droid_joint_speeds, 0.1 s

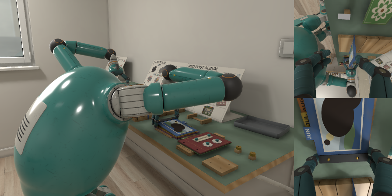R joints 118 59 -67 130 -80 89 101, 373 -65 30, 0 8 -100, -100 5 0, 114, tips 0 -66 146, 12 65 148, -12 65 147. L joints 83 140 -49 130 -16 70 6, 307 269 148, -3 -64 -77, 100 -4 0, 62, tips 0 40 146, 12 -39 147, -12 -39 147. Torso joints 321. Base. Camera -255 -822 378, 55 80 -24, 83 -56 0

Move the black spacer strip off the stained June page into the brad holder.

[0.00, 0.00, 0.00, 0.00, 0.00, 0.00, 0.00, 0.21, 0.000, -0.106, 0.003, 0.000, 0.086, -0.003, 0.000, 0.085, -0.002, 0.00, 0.00, 0.00, 0.00, 0.00, 0.00, 0.00, 0.51, 0.000, 0.000, 0.000, 0.000, 0.000, 0.000, 0.000, 0.000, 0.000, 0.000, 0.000, 0.000, 0.00]
